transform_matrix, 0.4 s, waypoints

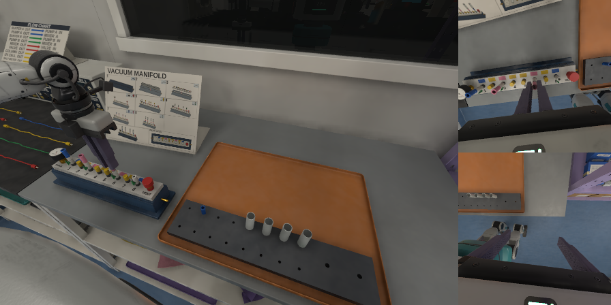R 307 -316 405, 0 0 -100, 0 -100 0, 128. L 338 516 142, 0 0 -100, 14 -99 0, 14. Base. Head 27 42. Camera 145 38 534, 66 34 -67, 45 -89 0
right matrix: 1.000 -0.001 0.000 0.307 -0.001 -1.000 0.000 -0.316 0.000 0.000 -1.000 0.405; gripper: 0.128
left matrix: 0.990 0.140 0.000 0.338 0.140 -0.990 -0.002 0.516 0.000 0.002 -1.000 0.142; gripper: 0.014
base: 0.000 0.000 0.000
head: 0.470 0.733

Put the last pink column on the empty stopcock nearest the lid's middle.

left matrix: 0.990 0.140 0.001 0.338 0.140 -0.990 -0.001 0.516 0.001 0.001 -1.000 0.138; gripper: 0.000
head: 0.472 0.733
